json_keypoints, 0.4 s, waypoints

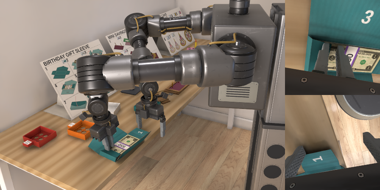R 358 -23 19, -3 -1 -100, -90 44 2, 110. L 500 122 23, -7 -15 -99, -42 -89 17, 14. Base. Camera 147 1102 736, 19 -88 -43, -98 -19 -4
{"right": {"points": [361.9, -22.1, 139.1, 416.7, -51.9, 17.7, 300.1, 5.3, 20.6]}, "left": {"points": [508.1, 140.2, 141.4, 492.5, 106.8, 25.9, 507.1, 137.3, 20.2]}, "base": [0.0, 0.0, 0.000]}

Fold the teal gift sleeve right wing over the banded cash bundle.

{"right": {"points": [367.5, -15.2, 150.6, 422.3, -44.1, 29.0, 305.3, 12.4, 32.3]}, "left": {"points": [509.6, 141.7, 131.7, 493.0, 107.8, 16.5, 508.1, 138.6, 10.5]}, "base": [0.8, 0.0, 0.000]}
